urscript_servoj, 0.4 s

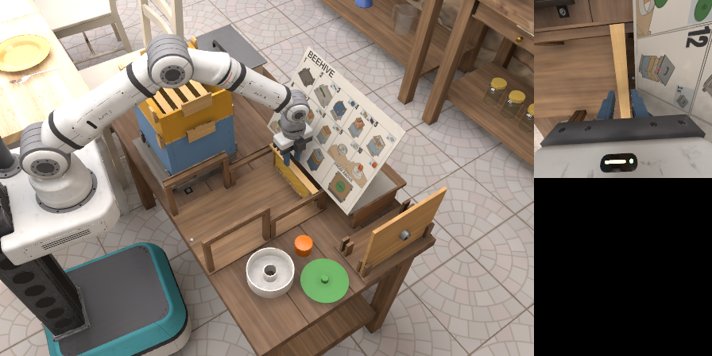R joints 11 54 77 0 49 72, 698 -120 132, 0 -1 -100, 99 14 0, 28. Torso joints 520. Base. Camera 226 -966 1288, 25 56 -79, 91 -42 0
servoj([0.1836, 0.9350, 1.3484, -0.0080, 0.8578, 1.2484])
rq_move(190)
set_torso([0.520])
set_base([0.000, 0.000, 0.0000])

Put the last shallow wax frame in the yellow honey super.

servoj([0.1947, 0.9717, 1.3382, -0.0095, 0.8291, 1.2386])
set_base([0.000, 0.000, 0.0005])
